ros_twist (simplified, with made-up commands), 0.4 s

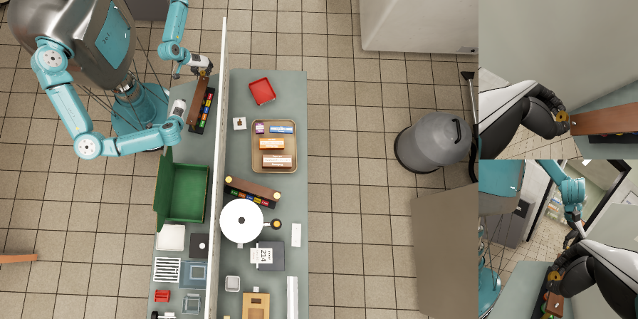R 421 -203 209, -23 23 -95, 14 97 20, 18, tips 15 29 125, 23 61 125, 6 64 125. L 470 7 178, 0 1 -100, -89 -46 -1, 18, tips 14 -30 124, 23 -62 125, 6 -64 125. Base. Camera 792 -668 1504, -5 24 -97, 97 23 0

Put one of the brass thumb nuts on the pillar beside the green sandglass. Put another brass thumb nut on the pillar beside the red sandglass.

right_twist: {linear: {x: 0.039, y: -0.003, z: -0.018}, angular: {x: -0.07, y: -0.30, z: 0.58}}
right_gripper: {position: 0.003}
right_thumb: {thumb_x: 0.000, thumb_y: 0.000, thumb_z: 0.000}
right_index: {index_x: 0.000, index_y: 0.000, index_z: 0.000}
right_middle: {middle_x: 0.000, middle_y: 0.000, middle_z: 0.000}
left_twist: {linear: {x: -0.002, y: 0.000, z: -0.001}, angular: {x: 0.00, y: 0.00, z: 0.00}}
left_gripper: {position: 0.003}
left_thumb: {thumb_x: 0.000, thumb_y: 0.000, thumb_z: 0.000}
left_index: {index_x: 0.000, index_y: 0.000, index_z: 0.000}
left_middle: {middle_x: 0.000, middle_y: 0.000, middle_z: 0.000}
cmd_vel: {linear: {x: 0.000, y: 0.000}, angular: {z: 0.000}}
